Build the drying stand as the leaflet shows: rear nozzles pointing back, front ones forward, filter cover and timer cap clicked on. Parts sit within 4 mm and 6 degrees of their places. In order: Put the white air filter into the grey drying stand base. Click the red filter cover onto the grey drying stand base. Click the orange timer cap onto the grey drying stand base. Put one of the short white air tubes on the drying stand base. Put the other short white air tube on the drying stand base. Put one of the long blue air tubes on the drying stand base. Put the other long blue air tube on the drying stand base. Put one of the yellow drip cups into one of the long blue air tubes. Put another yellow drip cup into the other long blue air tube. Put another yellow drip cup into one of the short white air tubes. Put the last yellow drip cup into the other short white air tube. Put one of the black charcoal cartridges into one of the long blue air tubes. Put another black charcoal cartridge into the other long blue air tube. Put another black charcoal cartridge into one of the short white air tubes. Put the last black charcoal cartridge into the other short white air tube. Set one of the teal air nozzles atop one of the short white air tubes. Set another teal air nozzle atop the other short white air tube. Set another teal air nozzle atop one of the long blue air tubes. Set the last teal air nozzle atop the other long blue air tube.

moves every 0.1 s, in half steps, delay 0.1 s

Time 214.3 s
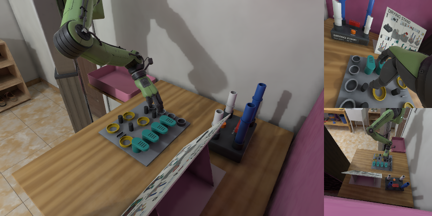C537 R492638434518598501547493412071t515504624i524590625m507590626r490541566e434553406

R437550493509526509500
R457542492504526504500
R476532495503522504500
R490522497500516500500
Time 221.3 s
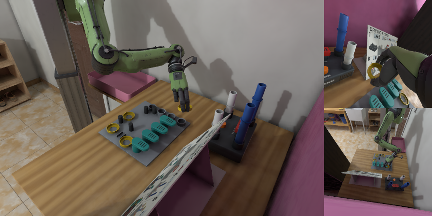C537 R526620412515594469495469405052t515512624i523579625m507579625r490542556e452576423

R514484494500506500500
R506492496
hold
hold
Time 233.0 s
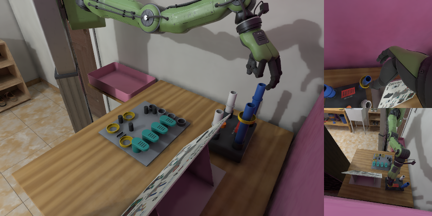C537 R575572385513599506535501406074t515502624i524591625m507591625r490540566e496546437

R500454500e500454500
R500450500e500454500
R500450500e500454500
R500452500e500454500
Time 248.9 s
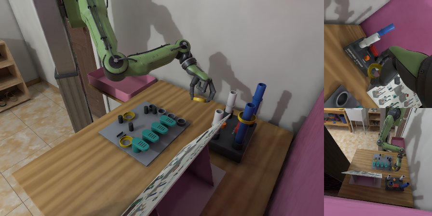C537 R543623429493589454589485456052t516512624i524579625m507579625r490543555e458588428

R499548502e498546499
R499546502e500546500
R502548501e500548500
R502548501e500546500
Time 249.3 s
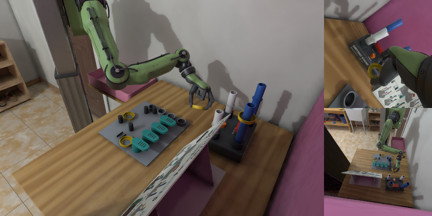C537 R543633429493589454589485456052t516512624i524579625m507579625r490543555e458598428

R502548501e500546500
R499546502e500546500
R499540502e501544498
R499528502e503536499
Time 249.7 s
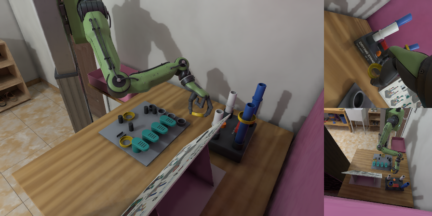C537 R544643429493589454589485456052t516512624i524579625m507579625r490543555e458608428

R502516501e503522499
R500506500
hold
hold
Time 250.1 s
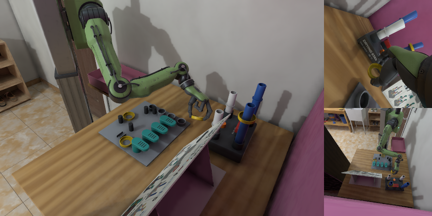C537 R544647429493588454589485456052t516512624i524579625m507579625r490543555e459613428

R508486493500506500500
R520470483500512500500
R531448473501520498500
R537434467503526499500
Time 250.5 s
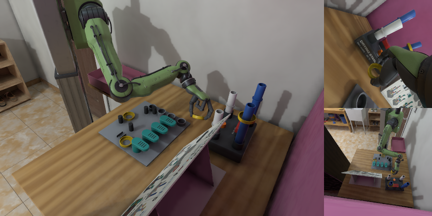C537 R545644427491588454587484453052t516512624i524579625m507579625r490543555e461612429

R540420464505530498500
R538414465509530500500
R536412469512528499500
R535412475515524496500
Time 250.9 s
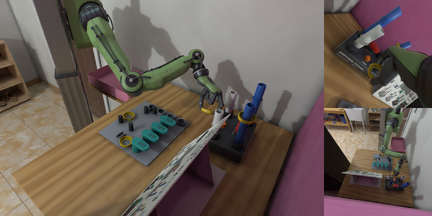C537 R553629421483590461575486436052t516512624i524579625m507579625r490543555e474607434

R538414479520520497500
R540414482522516496500
R544420489524510492500
R547422492523506489500
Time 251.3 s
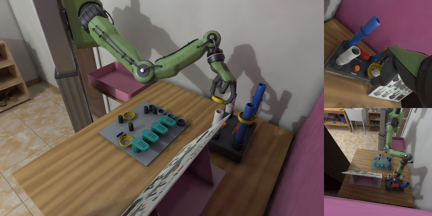C537 R561612417479595477565495424052t516512624i524579625m507579625r490543555e488597439

R552428495522500487500
R555434497522496484500
R559442498518492482500
R561450499516490481500
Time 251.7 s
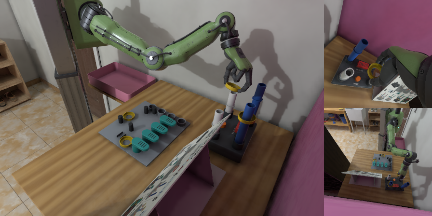C537 R572597416487599494563503423052t516512624i524579625m507579625r490543555e498584445

R563458503513490479500
R563468505510488480500
R561480504507488481500
R556490504507490481500
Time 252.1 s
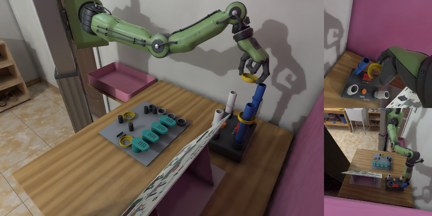C537 R585588417500600504569502428052t516512624i524579625m507579625r490543555e503572450

R550504503504494484500
R539516502502496487500
R527524500500498491500
R518524500
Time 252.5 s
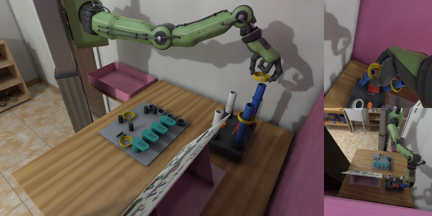C537 R595589418511599507573497432052t516512624i524579625m507579625r490543555e505565452

R509518500499502497500
R503512499501502498500
hold
R500502500
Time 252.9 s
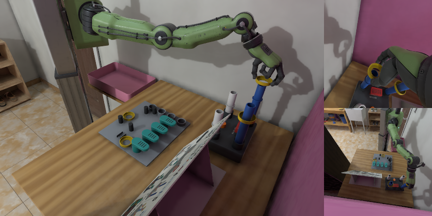C537 R598592417513599507573496432052t516512624i524579625m507579625r490543555e505565453

hold
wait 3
Rt500514499m500494499
R499502502
hold
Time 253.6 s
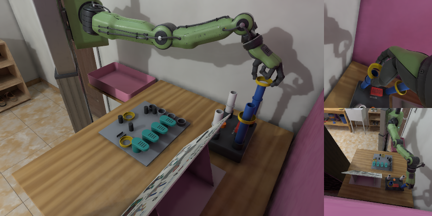C537 R598593417513599508573496431052t515512624i524579625m507579625r490543555e505565453

hold
hold
R497502501501504498500
R496504500501508498500
R497508501501508498500
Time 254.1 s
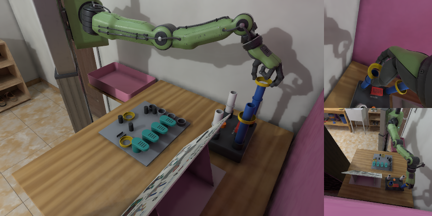C537 R597594418513599508571496430052t515512624i524579625m507579625r490543555e505566453

R498510499
R500512500502504501500
R499512502
R499508502500502500500
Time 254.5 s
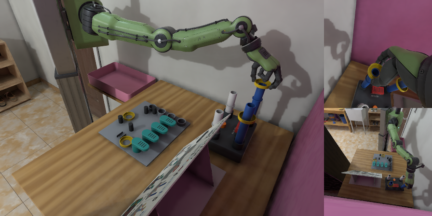C537 R597596417514599508569496427052t515512624i524579625m507579625r490543555e505568453

hold
hold
R500506500500502500500
R500516500500504500500
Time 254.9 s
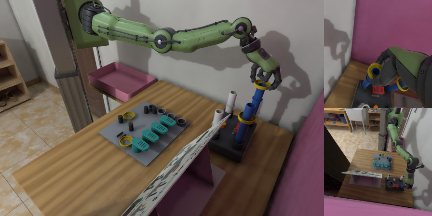C537 R597596418514599508568496427052t515512624i524579625m507579625r490543555e505569453

R500526500500504500500
R500532500500506500500
R500534500500506500500
R499534502500504500500
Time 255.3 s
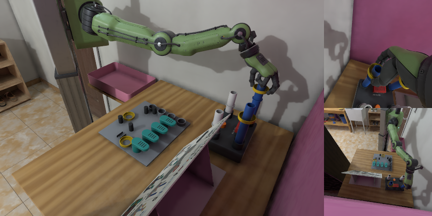C537 R597602417515599507565496424052t515512624i524579625m507579625r490543555e504572453

R499532502500504500500
R499532502500504500500
R500524500t502515499i498492499
R500518500500502500500
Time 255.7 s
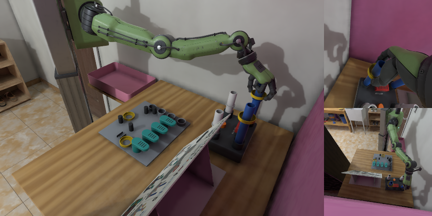C537 R597609418515599507563496423052t515512624i524579625m507579625r490543555e504576453

R500508500
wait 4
Rt500511499i500494499m500496499
Rt500504500i500498500m500498500
Rt500499500i500501500m500501500
Rt500498500i500502500m500502500
